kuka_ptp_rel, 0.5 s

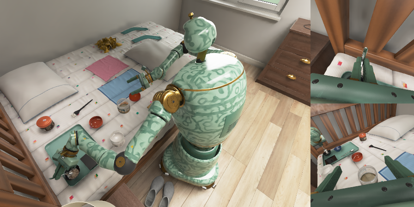R joints 105 6 -107 106 9 -38 -80, 502 213 211, 35 88 -32, 93 -37 0, 110. L joints -21 62 38 90 47 -102 -54, 302 796 122, -20 78 -59, 97 25 0, 7. Torso joints 124. Base. Camera -158 587 923, 48 -44 -76, -65 -76 2

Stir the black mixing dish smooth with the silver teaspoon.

L: PTP_REL {A1 7.99, A2 7.14, A3 8.58, A4 -26.33, A5 32.06, A6 0.63, A7 -28.52}
L: GRIP(0.0)
